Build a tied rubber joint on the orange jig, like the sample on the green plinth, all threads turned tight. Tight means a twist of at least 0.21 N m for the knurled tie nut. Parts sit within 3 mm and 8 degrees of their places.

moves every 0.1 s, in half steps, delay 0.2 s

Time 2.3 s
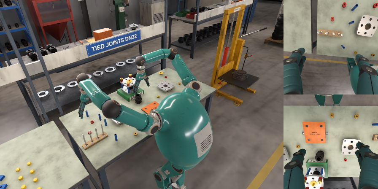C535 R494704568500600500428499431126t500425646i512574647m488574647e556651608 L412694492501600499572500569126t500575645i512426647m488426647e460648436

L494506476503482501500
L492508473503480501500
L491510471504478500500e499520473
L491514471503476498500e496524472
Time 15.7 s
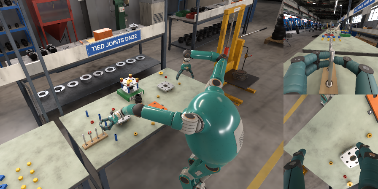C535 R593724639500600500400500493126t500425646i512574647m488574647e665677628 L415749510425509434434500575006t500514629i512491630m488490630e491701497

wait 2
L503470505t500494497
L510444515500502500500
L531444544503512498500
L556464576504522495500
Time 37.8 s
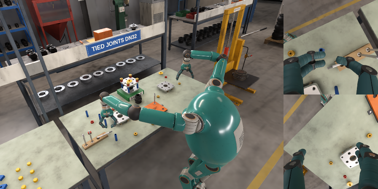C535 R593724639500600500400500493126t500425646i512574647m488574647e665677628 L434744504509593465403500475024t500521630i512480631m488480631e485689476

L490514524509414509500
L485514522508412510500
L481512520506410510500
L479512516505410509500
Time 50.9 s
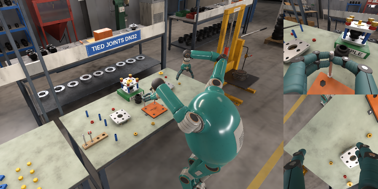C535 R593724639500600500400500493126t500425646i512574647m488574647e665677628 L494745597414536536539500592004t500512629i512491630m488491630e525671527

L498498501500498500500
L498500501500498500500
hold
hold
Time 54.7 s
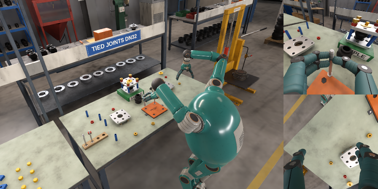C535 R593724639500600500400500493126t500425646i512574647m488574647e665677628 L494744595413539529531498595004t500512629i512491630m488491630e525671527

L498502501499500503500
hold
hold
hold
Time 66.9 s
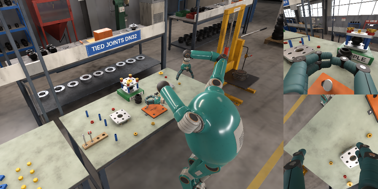C535 R593724639500600500400500493126t500425646i512574647m488574647e665677628 L499747593406509533533499594000t500507627i512495628m488495628e533682535

Lt500507502
hold
hold
Li500499500
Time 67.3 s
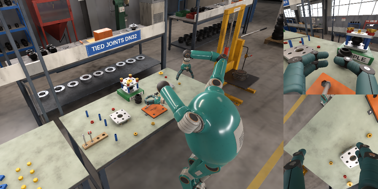C535 R593724639500600500400500493126t500425646i512574647m488574647e665677628 L499747593406509533533499594014t500516629i512486630m488486630e533682535

hold
L503500498
L507500496t500495500i500504500m500504500
L506500499i500505500m500505500
Lt500495500i500505500m500505500
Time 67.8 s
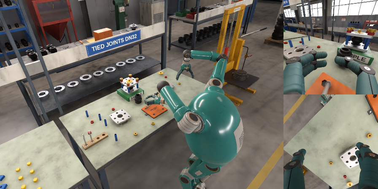C535 R593724639500600500400500493126t500425646i512574647m488574647e665677628 L499747593406509533533499594016t500517630i512484631m488484631e534682535

Lt500496500i500505500m500505500
Lt500497500i500505500m500505500
Lt500497500i500505500m500505500
Lt500496500i500505500m500505500
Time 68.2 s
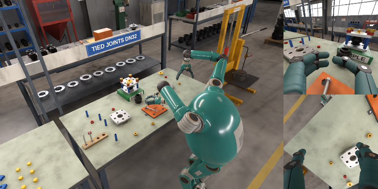C535 R593724639500600500400500493126t500425646i512574647m488574647e665677628 L500747593406509533533499594005t500512630i512490631m488489631e534682535

Lt500496500i500504500m500504500
Lt500496500m500503500
Lt500499499i500502499m500502499
Lt500497497i500504498m500504498
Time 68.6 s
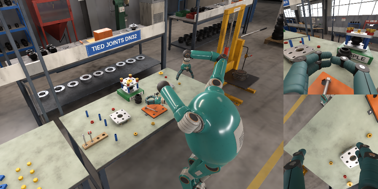C535 R593724639500600500400500493126t500425646i512574647m488574647e665677628 L500747593406509533533499594000t500507630i512495631m488495631e534682535

Lt500494496i500506497m500506497
hold
Lt500497498i500503498m500503498
L500500496497498490500t500502500i500497500m500497500
L501498493494496481500t500510501i500489501m500489501
L500496488491494471500t500515503i500485501m500485501
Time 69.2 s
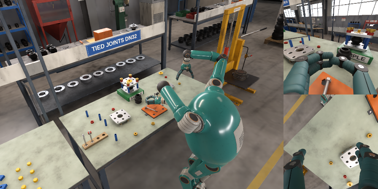C535 R593724639500600500400500493126t500425646i512574647m488574647e665677628 L500747593406509533533499594000t500505628i512498630m488498630e534682535

L501500486488494466500t500514502i500485501m500485501e473456472
L505498484488494461500t500509500e469460469
L508498482489490460500
L509496479489486460500t500501499
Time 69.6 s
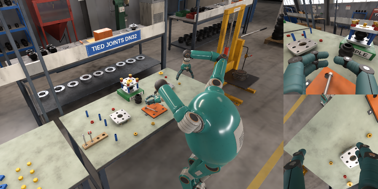C535 R593724639500600500400500493126t500425646i512574647m488574647e665677628 L500748590409529529530499595015t500518630i512485631m488485630e529675531

L513498474489484460500
L518498470492480461500
L521500468494478460500
L523500467496474459500
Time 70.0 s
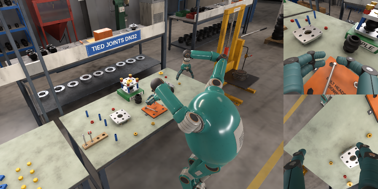C535 R593724639500600500400500493126t500425646i512574647m488574647e665677628 L502748585420557517520500598024t500521629i512480631m488480631e521669524

L525500466497470461500
L528500468499466462500
L535500472502460462500
L537502475504454466500
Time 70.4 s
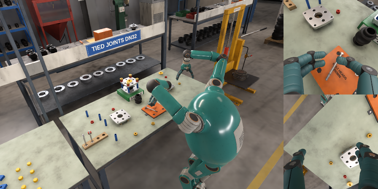C535 R593724639500600500400500493126t500425646i512574647m488574647e665677628 L508749578438579501501499600024t500521629i512480631m488480631e514668518

L537502480507450467500
L536506487510444469500
L534506495512438473500e486512492
L530508504514434476500e488508491
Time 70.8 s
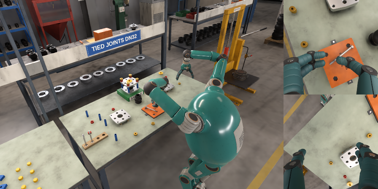C535 R593724639500600500400500493126t500425646i512574647m488574647e665677628 L517749572463592488469500595024t500521629i512480631m488480631e510671514

L525508511516430480500
L517512518515424482500
L507510521517420486500
L499510523516418491500
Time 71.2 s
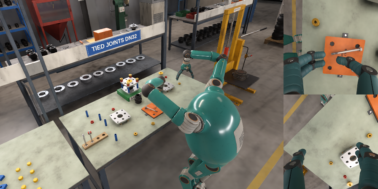C535 R593724639500600500400500493126t500425646i512574647m488574647e665677628 L524751572487598487428499569024t500521629i512480631m488480631e507673512

L491510525513416495500
L487510526512412498500
L484510520512410500500
L479508516508410502500
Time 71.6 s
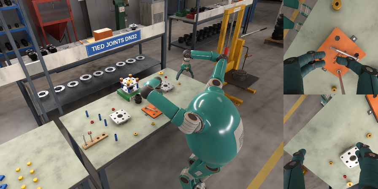C535 R593724639500600500400500493126t500425646i512574647m488574647e665677628 L524754578499600496401500515024t500521629i512480631m488480631e505675511

L476508514505412502500e508488502
L474510510504416503500e512486505
L474508507504422503500
L482506505503442501500
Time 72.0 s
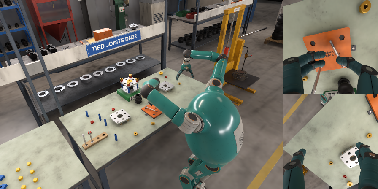C535 R593724639500600500400500493126t500425646i512574647m488574647e665677628 L520756582499600502413500450024t500521629i512480631m488480631e506673511

L488504502500462500500
L494502501500480500500
hold
hold
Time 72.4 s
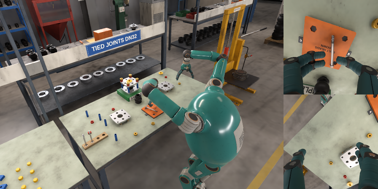C535 R593724639500600500400500493126t500425646i512574647m488574647e665676628 L516757583496600503443500418024t500521629i512480631m488480631e507672512

L500500500500500500500
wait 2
L500518496
L501536493499502498500
L500544491496504497500
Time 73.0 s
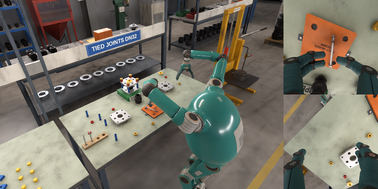C535 R593724639500600500400500493126t500425646i512574647m488574647e665676628 L516757583496600503446500416024t500521629i512480631m488480631e508672512

L498540492498504497500
L499536494498502497500
L501528497
L502524499
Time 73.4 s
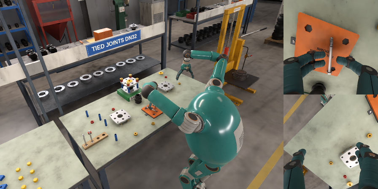C535 R593724639500600500400500493126t500425646i512574647m488574647e665676628 L515765581498600502444500417024t500521629i512480631m488480631e506676513

L500520500
L500520500
L500518500
hold
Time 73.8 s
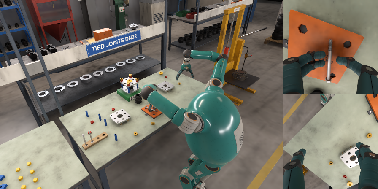C535 R593724639500600500400500493126t500425646i512574647m488574647e666676628 L515771581498600501444500417024t500521629i512480631m488480631e506680514

L500502500
Lt500495500i500504500m500504500
Lt500494500i500505500m500505500
Lm500505500
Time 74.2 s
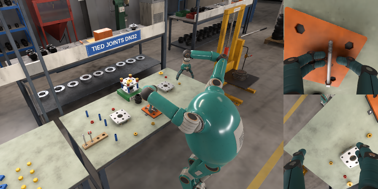C535 R593724639500600500400500493126t500425646i512574647m488574647e665676628 L515773581498600501444500417024t500521629i512480631m488480631e506681515

Lt500497500i500505500m500505500
Lt500498500i500505500m500505500
Lt500498500i500505500m500505500
Lt500497500i500505500m500505500
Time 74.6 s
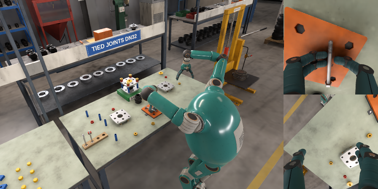C535 R593724639500600500400500493126t500425646i512574647m488574647e665676628 L516773581498600501444500417013t500515629i512485630m488485631e506681515

Lt500497500i500505500m500505500
Lt500501500i500505500m500505500
Lt500500499i500501499m500501499
Lt500497498i500501498m500501498
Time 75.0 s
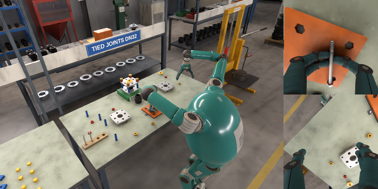C535 R593724639500600500400500493126t500425646i512574647m488574647e665676628 L516773581498600501444500417007t500514630i512490631m488490631e506681515

Lt500494497i500501498m500502498
hold
Li500504499m500503499
L500500500
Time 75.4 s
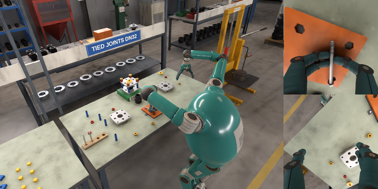C535 R593724639500600500400500493126t500425646i512574647m488574647e665676628 L515773581498600501444500417006t500514629i512490630m488491630e506681515

Lm500504498
hold
Lt500495498i500504498
L500502500t500494497i500505497m500505497
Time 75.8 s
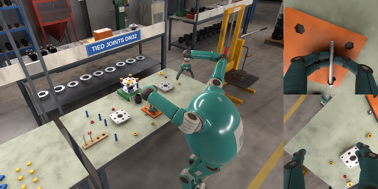C535 R593724639500600500400500493126t500425646i512574647m488574647e665676628 L515773581498600501444500417005t500513629i512491630m488491631e506681515

L500504500
L500500500
L500496500i500505498m500505498
L500490500
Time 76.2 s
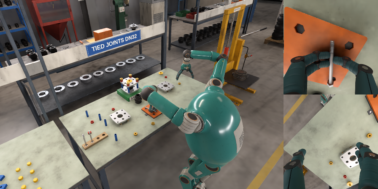C535 R593724639500600500400500493126t500425646i512574647m488574647e665676628 L515773581498600501444500417004t500513629i512491630m488491630e506681515

L498484501
L500482500
L500480500
L500480500
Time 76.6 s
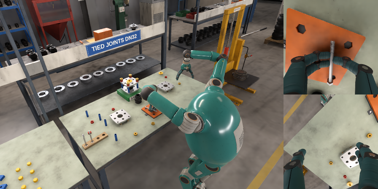C535 R593724639500600500400500493126t500425646i512574647m488574647e665676628 L515771581498600501444500417004t500513629i512492630m488492631e506680514

L500482500
L500490500
hold
hold
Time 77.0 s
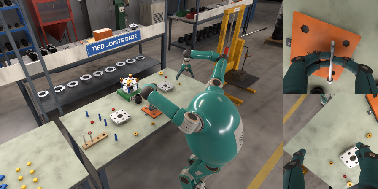C535 R593724639500600500400500493126t500425646i512574647m488574647e665676628 L515767581499600501444500417003t500512629i512492630m488492630e506678513

L503474501500510500500
L506452499500526500500t500493496m500505497
L512458498500552500500
L520480496497574499500
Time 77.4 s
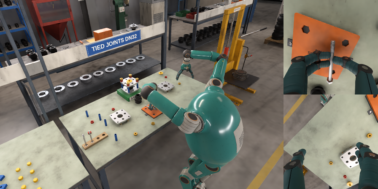C535 R592724639500600500400500493126t500425646i512574647m488574647e665677628 L516765581499600501442500419003t500512629i512492630m488492631e506677513

L520490496496584497500
L518490495496588497500
L515490490495588498500
L513490486493586499500
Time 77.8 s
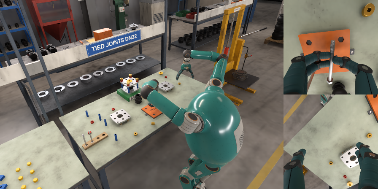C535 R593724639500600500400500493126t500425646i512574647m488574647e665676628 L519759580500600500410500456003t500512629i512492630m488492631e505676511

L510490485490586503500
L507490484489586504500
L501490486488584507500
L495490487486580508500
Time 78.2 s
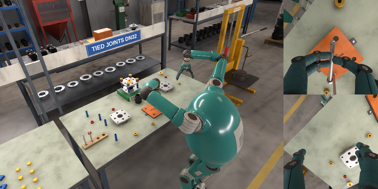C535 R593724639500600500400500493126t500425646i512574647m488574647e665676628 L522757577499600494402500519003t500512629i512492630m488492631e504677512

L488490491486578512500
L479490496486574517500e515484510
L473490501487570521500e518482513
L470490508488566523500e518484513
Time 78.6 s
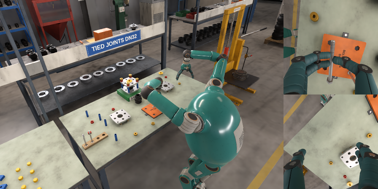C535 R593724639500600500400500493126t500425646i512574647m488574647e665676628 L521754574487598487430500571003t500512629i512492630m488492631e506677513

L468490516489560526500
L464498522491554530500
L464496529496548534500
L466496533499540535500
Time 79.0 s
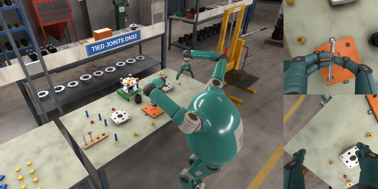C535 R593724639500600500400500493126t500425646i512574647m488574647e665677628 L514752576465593490472500596003t500512629i512492630m488492631e510673516

L469496535500534537500
L472498536502530537500
L474498535505526538500
L475498532505522538500
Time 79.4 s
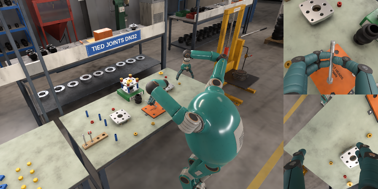C535 R593724639500600500400500493126t500425646i512574647m488574647e665677628 L505751583440580502503500600003t500512629i512492630m488492631e515672520

L478498530507518537500
L481500527509514536500
L484500520509510536500
L486500517509506532500
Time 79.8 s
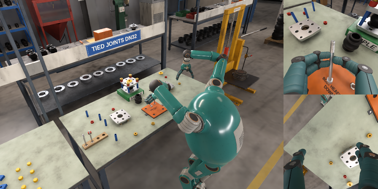C535 R593724639500600500400500493126t500425646i512574647m488574647e665677628 L499750591422560516520500598003t500512629i512492630m488492631e521673525

L491500512505504522500
L495500507503504514500
L497500504502502508500
L498500501502500503500
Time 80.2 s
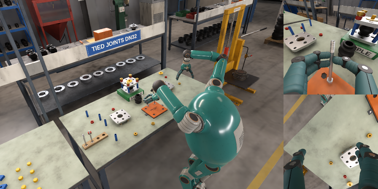C535 R593724639500600500400500493126t500425646i512574647m488574647e665677628 L496749595411540524526500597003t500512629i512492630m488492631e526677530

hold
hold
L500500500
hold
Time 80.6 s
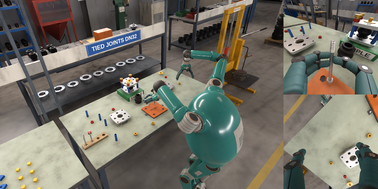C535 R593724639500600500400500493126t500425646i512574647m488574647e665677628 L496749596410536525527500596003t500512629i512492630m488492631e527678530

hold
L495504487496490505500
L489508476493478508500
L487512477492478507500
L491512484494484506500
L492512490497490504500
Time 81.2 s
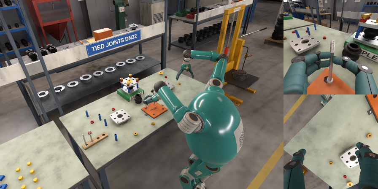C535 R593724639500600500400500493126t500425646i512574647m488574647e665677628 L494750592407533515517503598003t500512629i512492630m488492631e528680532

L495510498
L496508500501500502500
L500506500501500506500
L508504498505500513500
